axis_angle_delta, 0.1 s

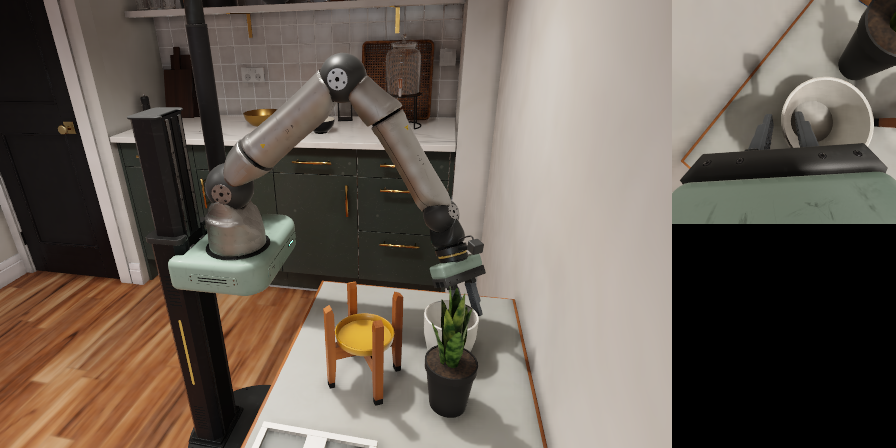R 623 -102 80, 33 -37 -87, -74 -67 0, 31. Base. Camera 537 -948 677, -22 88 -42, 97 22 -4

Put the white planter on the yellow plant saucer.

position: -0.1 0.0 0.1; gripper: 0.0
